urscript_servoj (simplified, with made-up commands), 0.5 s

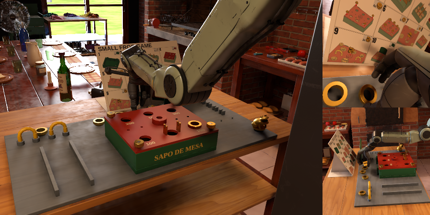R joints -11 34 60 -24 -66 42, 789 82 58, 0 0 -100, 90 -44 0, 58, tips 20 18 148, 31 94 150, 8 95 150, -13 48 80. Torso joints 830. Base. Camera -288 308 522, 88 -27 -39, -28 -96 3
servoj([-0.1992, 0.5961, 1.0486, -0.4165, -1.1439, 0.7356])
rq_move(127)
set_thumb([0.020, 0.018, 0.148])
set_index([0.031, 0.094, 0.150])
set_middle([0.008, 0.095, 0.150])
set_ring([-0.013, 0.048, 0.080])
set_torso([0.830])
set_base([0.000, 0.000, 0.0000])

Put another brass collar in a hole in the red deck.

servoj([-0.1995, 0.5930, 1.0180, -0.4230, -1.1134, 0.7511])
rq_move(150)
set_thumb([0.020, 0.022, 0.148])
set_index([0.031, 0.088, 0.150])
set_middle([0.008, 0.089, 0.150])
set_base([0.000, 0.000, 0.0001])
